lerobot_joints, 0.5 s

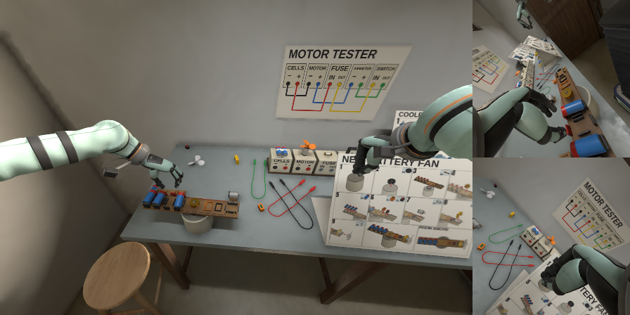R joints 60 77 -26 127 108 -112 95, 451 -255 1117, 0 0 -100, 100 1 0, 0, tips 11 33 103, 18 39 105, 3 40 105. L joints 80 80 -79 97 146 -63 -38, 483 252 988, -5 -3 -100, -26 97 -1, 29, tips 13 -18 104, 18 -60 105, 4 -60 105. Torso joints 260. Base. Camera 139 7 1397, 77 7 -64, 8 -100 -1
{"right_j1.pos": 60.5, "right_j2.pos": 77.4, "right_j3.pos": -25.9, "right_j4.pos": 127.3, "right_j5.pos": 108.3, "right_j6.pos": -112.5, "right_j7.pos": 95.1, "right_grip.pos": 0, "right_thumb_x.pos": 11.2, "right_thumb_y.pos": 33.3, "right_thumb_z.pos": 103.0, "right_index_x.pos": 18.5, "right_index_y.pos": 39.5, "right_index_z.pos": 104.6, "right_middle_x.pos": 3.2, "right_middle_y.pos": 40.2, "right_middle_z.pos": 104.7, "left_j1.pos": 79.5, "left_j2.pos": 79.9, "left_j3.pos": -79.3, "left_j4.pos": 97.3, "left_j5.pos": 146.2, "left_j6.pos": -62.7, "left_j7.pos": -37.6, "left_grip.pos": 37, "left_thumb_x.pos": 12.8, "left_thumb_y.pos": -18.1, "left_thumb_z.pos": 104.4, "left_index_x.pos": 18.1, "left_index_y.pos": -60.2, "left_index_z.pos": 105.4, "left_middle_x.pos": 3.7, "left_middle_y.pos": -60.1, "left_middle_z.pos": 104.9, "t1.pos": 259.8, "forward.pos": 0.0, "left.pos": 0.0, "turn_left.pos": 0.0}

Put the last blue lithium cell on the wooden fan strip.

{"right_j1.pos": 60.8, "right_j2.pos": 77.4, "right_j3.pos": -26.0, "right_j4.pos": 127.3, "right_j5.pos": 108.5, "right_j6.pos": -112.6, "right_j7.pos": 95.2, "right_grip.pos": 1, "right_thumb_x.pos": 11.4, "right_thumb_y.pos": 35.5, "right_thumb_z.pos": 102.6, "right_index_x.pos": 18.9, "right_index_y.pos": 40.8, "right_index_z.pos": 104.7, "right_middle_x.pos": 3.2, "right_middle_y.pos": 39.8, "right_middle_z.pos": 104.6, "left_j1.pos": 82.3, "left_j2.pos": 86.1, "left_j3.pos": -86.5, "left_j4.pos": 92.9, "left_j5.pos": 138.7, "left_j6.pos": -48.6, "left_j7.pos": -15.1, "left_grip.pos": 37, "left_thumb_x.pos": 12.6, "left_thumb_y.pos": -17.8, "left_thumb_z.pos": 104.4, "left_index_x.pos": 18.1, "left_index_y.pos": -60.0, "left_index_z.pos": 105.3, "left_middle_x.pos": 3.7, "left_middle_y.pos": -59.6, "left_middle_z.pos": 105.0, "t1.pos": 258.8, "forward.pos": -0.1, "left.pos": 0.0, "turn_left.pos": 0.0}
